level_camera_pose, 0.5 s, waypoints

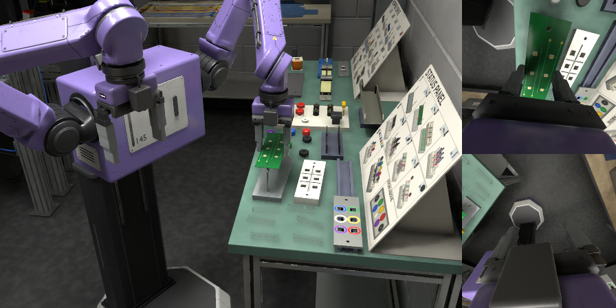R -185 391 745, 0 100 0, -67 0 -74, 94. L 81 570 1046, 0 100 0, 97 0 -24, 57. Camera 672, -2 49 87, 100 4 0
R454598436500600500433500426094 L520642511500600500597500476057

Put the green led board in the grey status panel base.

L520644512500600500597500476046
